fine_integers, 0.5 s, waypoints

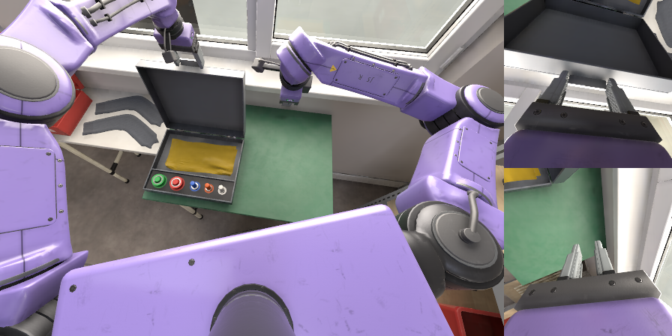R 510 -202 322, 38 -14 -91, 86 -31 40, 26. L 701 73 340, 27 -10 -96, 34 94 0, 70. Base. Head -11 66. Camera 111 -13 763, 40 -8 -91, -20 -98 0
50972,-20199,32235,22796,15927,3345,2631,70070,7328,34022,4994,28139,-701,6994,0,0,0,-1998,11515

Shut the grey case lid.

50758,-20073,32251,22906,15971,3275,2631,57726,11971,33730,5439,30417,-97,6399,14,0,1,-1996,11513
